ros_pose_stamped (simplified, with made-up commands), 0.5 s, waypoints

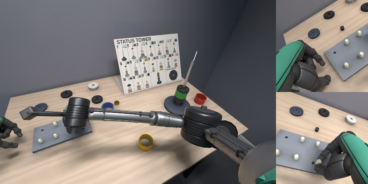R 512 85 826, 2 30 -95, 100 -7 0, 1, tips 15 34 125, 16 56 126, 7 44 65, -10 41 59, -21 41 53. L 513 251 826, -2 -29 -96, -100 8 0, 13, tips 15 -27 125, 16 -67 126, 6 -43 74, -10 -40 66, -22 -39 60. Base. Head -21 31. Camera 162 -31 1259, 70 -30 -65, -35 -94 6
right_pose: {position: {x: 0.5115, y: 0.0845, z: 0.8259}, orientation: {x: -0.722, y: -0.675, z: -0.112, w: 0.103}}
right_gripper: {position: 0.0009}
right_thumb: {thumb_x: 0.0150, thumb_y: 0.0344, thumb_z: 0.1248}
right_index: {index_x: 0.0159, index_y: 0.0564, index_z: 0.1258}
right_middle: {middle_x: 0.0067, middle_y: 0.0441, middle_z: 0.0652}
right_ring: {ring_x: -0.0099, ring_y: 0.0410, ring_z: 0.0586}
right_little: {little_x: -0.0212, little_y: 0.0409, little_z: 0.0530}
left_pose: {position: {x: 0.5133, y: 0.2511, z: 0.8265}, orientation: {x: 0.672, y: -0.726, z: 0.101, w: 0.106}}
left_gripper: {position: 0.0127}
left_thumb: {thumb_x: 0.0152, thumb_y: -0.0273, thumb_z: 0.1247}
left_index: {index_x: 0.0155, index_y: -0.0665, index_z: 0.1259}
left_middle: {middle_x: 0.0063, middle_y: -0.0434, middle_z: 0.0741}
left_ring: {ring_x: -0.0099, ring_y: -0.0401, ring_z: 0.0662}
left_little: {little_x: -0.0217, little_y: -0.0388, little_z: 0.0599}
base: {forward: 0.0000, left: 0.0000, turn_left: 0.000}
head: {pan: -0.361, tilt: 0.539}

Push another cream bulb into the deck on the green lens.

right_pose: {position: {x: 0.4244, y: 0.0113, z: 0.8486}, orientation: {x: -0.719, y: -0.678, z: -0.112, w: 0.104}}
right_gripper: {position: 0.0000}
right_thumb: {thumb_x: 0.0160, thumb_y: 0.0429, thumb_z: 0.1226}
right_index: {index_x: 0.0179, index_y: 0.0479, index_z: 0.1237}
right_middle: {middle_x: 0.0067, middle_y: 0.0441, middle_z: 0.0640}
right_ring: {ring_x: -0.0102, ring_y: 0.0411, ring_z: 0.0582}
right_little: {little_x: -0.0204, little_y: 0.0407, little_z: 0.0533}
left_pose: {position: {x: 0.5134, y: 0.2512, z: 0.8269}, orientation: {x: 0.672, y: -0.726, z: 0.100, w: 0.106}}
left_thumb: {thumb_x: 0.0153, thumb_y: -0.0274, thumb_z: 0.1247}
left_index: {index_x: 0.0154, index_y: -0.0667, index_z: 0.1259}
left_middle: {middle_x: 0.0060, middle_y: -0.0435, middle_z: 0.0746}
left_ring: {ring_x: -0.0099, ring_y: -0.0398, ring_z: 0.0663}
left_little: {little_x: -0.0215, little_y: -0.0388, little_z: 0.0600}
head: {pan: -0.359, tilt: 0.538}
